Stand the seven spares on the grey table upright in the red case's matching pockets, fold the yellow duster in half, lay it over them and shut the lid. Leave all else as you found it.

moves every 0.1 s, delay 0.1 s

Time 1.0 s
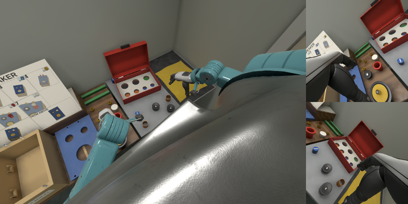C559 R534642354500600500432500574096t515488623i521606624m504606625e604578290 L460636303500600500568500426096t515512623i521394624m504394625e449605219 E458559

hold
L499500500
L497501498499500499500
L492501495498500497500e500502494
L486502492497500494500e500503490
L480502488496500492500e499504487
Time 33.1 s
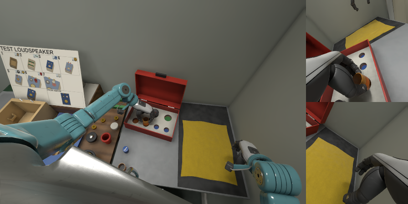C552 R582640289500600500543500590065t515507624i521587626m504587625e567610197 L491664344501598483400500496028t515475624i521432625m504432625e432599296 E524553

L500505502
L499503503
L500501503501500500500
L502500502502500500500
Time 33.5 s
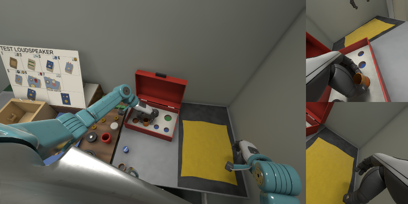C552 R582640289500600500543500590065t515507624i521587626m504587625e567610197 L491666345500598483400500496028t515475624i521432625m504432625e434599297 E524553

L501502500504500500500
L500503498507500500500t500489498
L499503496509500500500t500487497i500507498m500503498
L500504496511500500500t500485496i500508498m500504498
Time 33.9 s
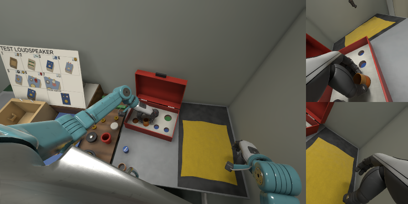C552 R582640289500600500543500590065t515507624i521587626m504587625e567610197 L491667345500599490400500497028t516475624i521433625m504432625e431600293 E524553

L500505496509500500500t501485496i500509498
L501505498505500500500t501487497i499508498
L501503499t501489497i499507498m500503499
Lt500490498i499506499
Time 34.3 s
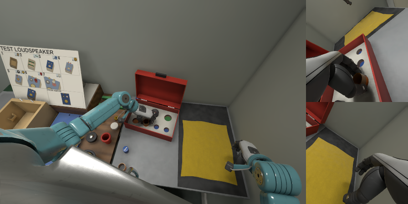C552 R582640289500600500543500590065t515507624i521587626m504587625e567610197 L491669344500600500400500496027t516475624i521433625m504432625e429602290 E524553

Lt500488497i500507498
Lt500490498i500505499
hold
Lt500492498i500504499m500502499
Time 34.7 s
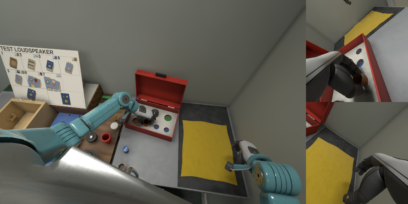C552 R582640289500600500543500590065t515507624i521587626m504587625e567610197 L491669343500600500400500496028t515475624i521433625m504432625e429602289 E524553

L500501500t500497500i500501500m500501500
Lt500501500i500499500m500499500
Lt500501500i500499500
Lt500501500i500498500m500498500
L500499500t500502500i500497500m500497500
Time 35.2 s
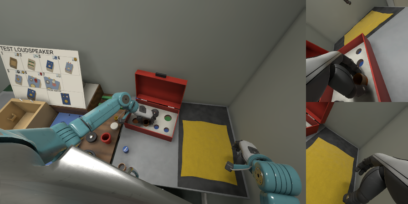C552 R582640289500600500543500590065t515507624i521587626m504587625e567610197 L491669343500600500400500496031t515477624i521431625m504431625e429602289 E524553

L500496500t500505500i500494500m500494500
L500488500t500511500i500489500m500489501
L499478499t500509500
L495470490
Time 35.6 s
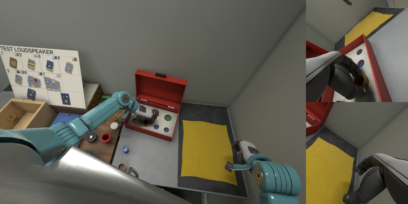C552 R582640289500600500543500590065t515507624i521587626m504587625e567610197 L491667343500600500400500496042t515482624i522425625m504425625e428601289 E524553

L490468479
L484479465
L479493456i500499500e467499466
L477502451m500499500
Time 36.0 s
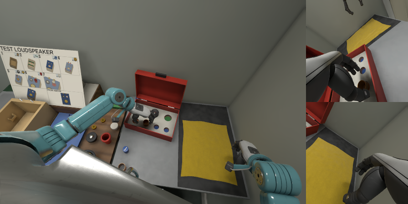C552 R582640289500600500543500590065t515507624i521587626m504587625e567610197 L487655335500600501400500496054t515488624i522419625m504419626e417600284 E524553

L476503450
L477502451
L477503451499499500500
L477503451e473483460
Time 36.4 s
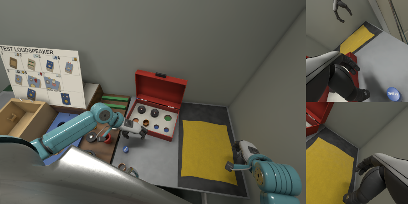C552 R582640289500600500543500590065t515507624i521587626m504587625e567610197 L478656315500600501400500496055t515488624i522419625m504418626e403597268 E524553

L477503450e475481460
L477506452e477478462
L479512456500500500500
L486523471
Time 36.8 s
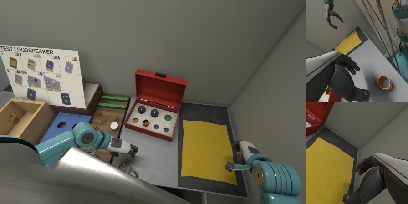C552 R582640289500600500543500590065t515507624i521587626m504587625e567610197 L468657294500600500400500495055t515488624i522419625m504418626e392589251 E524553

L494532487
L499529497
L500521500
L500511500
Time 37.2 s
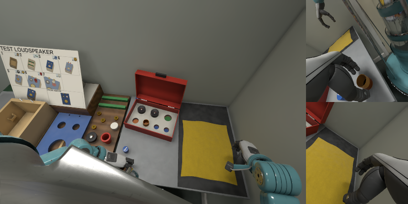C553 R582640289500600500543500590065t515507624i521587626m504587625e567610197 L464668286500600500400500495055t515488624i522419625m504418626e392588246 E524553

hold
hold
hold
Lt500494500i500506500m500506500
Lt500488500i500511500m500512500
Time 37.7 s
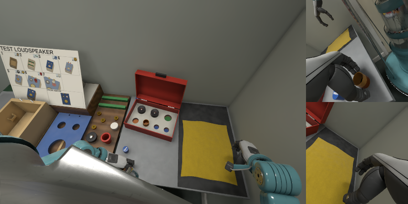C552 R582640289500600500543500590065t515507624i521587626m504587625e567610197 L464671286500600500400500495054t515488624i522419625m504418626e393589247 E524553

Lt500488500i500512500m500513500
Lt500489500i500510500m500508500
Lt500497500m500506500
Lt500501500i499501500m500501500
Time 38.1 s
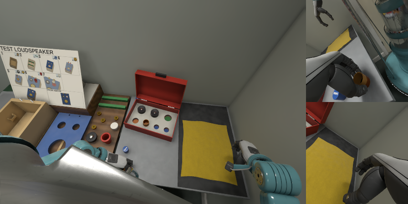C552 R582640289500600500543500590065t515507624i521587626m504587625e567610197 L464671286500600500400500495030t515476625i522431626m504431626e393589247 E524553

Lt500495499i499504499m500502499
Lt501488497i499507498m500503498
Lt501484496i500509497m500504498
hold
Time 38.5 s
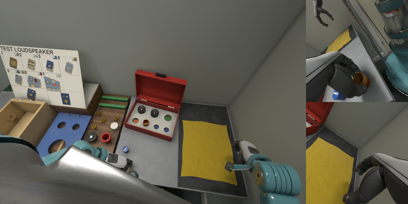C552 R582640289500600500543500590065t515507624i521587626m504587625e567610197 L464671286500600500400500495028t515476624i521432625m504433625e393589247 E524553

L500494500t501485496i500511497m500506498
L500483500m500506499
L500470501e492491497
L501459503
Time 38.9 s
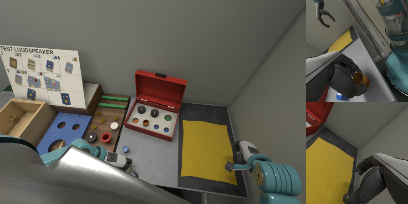C552 R582640289500600500543500590065t515507624i521587626m504587625e567610197 L464666286500600500400500495027t515475624i522432625m504433625e392588246 E524553

L503460514501497501500
L506472531502492501500
L508485546504489501500
L510494552504488501500e521523516
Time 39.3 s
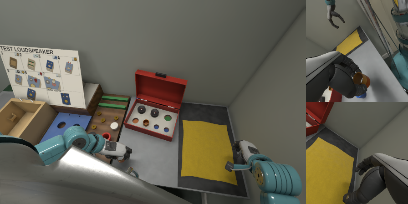C552 R582640289500600500543500590065t515507624i521587626m504587625e567610197 L466652298499600503401499486027t515475624i522432625m504433626e391587249 E524553

L510499553504487501500
L511500553504487501500
L511500553505487501500
L511500554505487501500
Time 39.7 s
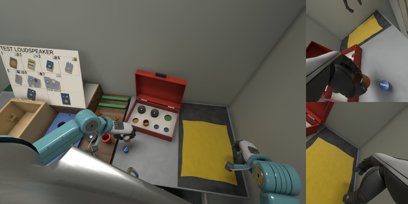C552 R582640289500600500543500590065t515507624i521587626m504587625e567610197 L470651318497600507405499470027t515475624i522432625m504433626e399595256 E524553

L510500553505488502500
L510500553505488502500
L509507547504489501500e531513521
L507519536503491501500
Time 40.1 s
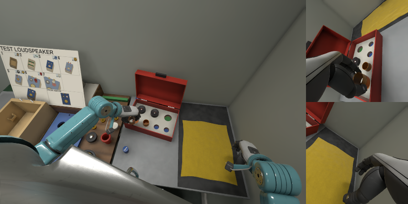C552 R582640289500600500543500590065t515507624i521587626m504587625e567610197 L474653343492599513413499452027t515475624i522432625m504433626e414603269 E524553

L505527522502494501500
L502526509
L500519501
L499509499
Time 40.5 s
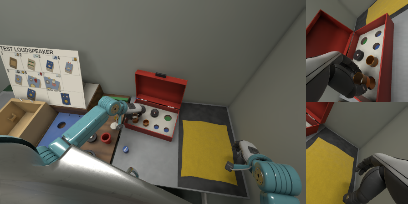C552 R582640289500600500543500590065t515507624i521587626m504587625e567610197 L476662349490599514415499447027t515475624i522432625m504433626e420605272 E524553

hold
hold
L500504500
L501508501
L502508500
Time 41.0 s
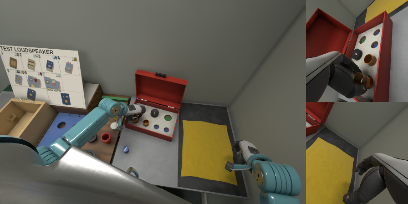C552 R582640289500600500543500590065t515507624i521587626m504587625e567610197 L475664349490598514415499447027t515475624i522432625m504433626e420605271 E524553

L501506500
L501504499
L502502498
L501502498500500499500
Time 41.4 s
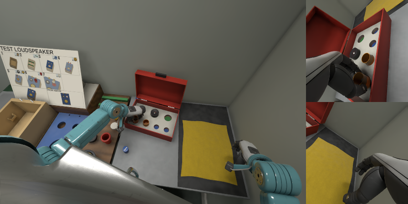C552 R582640289500600500543500590065t515507624i521587626m504587625e567610197 L476666349490598514415500447027t515476624i522433625m504434625e421606272 E524553

L499502499498500498500
L499502501495500497500
L499502503493500496500
L498503504491500495500
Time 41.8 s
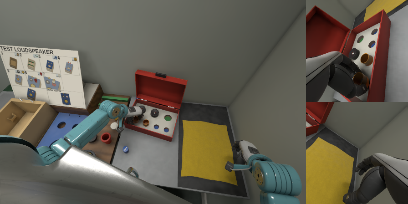C552 R582640289500600500543500590065t515507624i521587626m504587625e567610197 L476667348494599510415500447027t515476624i522433625m504434625e421605274 E524553

L497504504491500494500
L498504503494500496500
L499504502
hold
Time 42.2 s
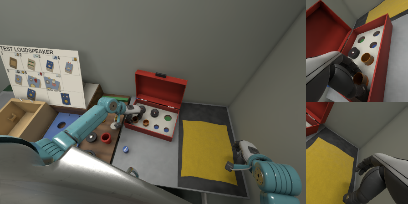C553 R582640289500600500543500590065t515507624i521587626m504587625e567610197 L476669349500600500415500447027t515476624i522433625m504434625e421604277 E524553

hold
hold
Lt501492499i499505499m500503499
L500501500t499500500i500501500m500501500
Lt500501500i500499500m500499500
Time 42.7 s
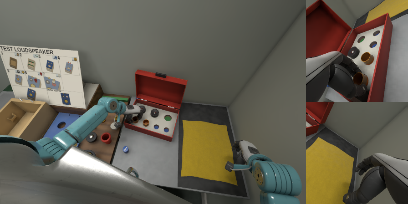C552 R582640289500600500543500590065t515507624i521587626m504587625e567610197 L476669349500600500415500447027t515476624i521433625m504434625e421604278 E524553

L500500500t500501500i500498500m500498500
L500499500t500501500i500497500m500497500
L500496500t500502500i500497500m500496500
L500487500t500508500i500492500m500489500
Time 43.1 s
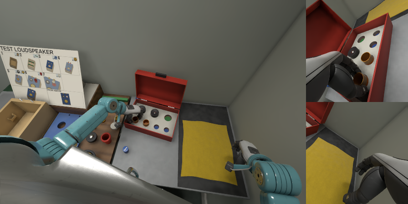C552 R582640289500600500543500590065t515507624i521587626m504587625e567610197 L476669349500600500415500447032t515478624i521430625m504432626e421604278 E524553

L499477498t500506500m500491500
L497470488
L495468475i500498500
L491480460e478498466
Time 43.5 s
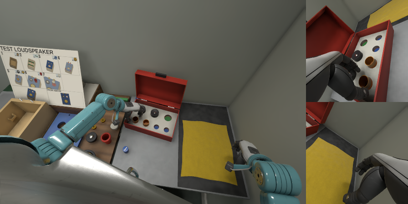C553 R582640289500600500543500590065t515507624i521587626m504587625e567610197 L475660347500600500415500447046t515484624i521423625m504422626e417603276 E524553

L489495450
L489503445500499500500
L489504445
L489507445
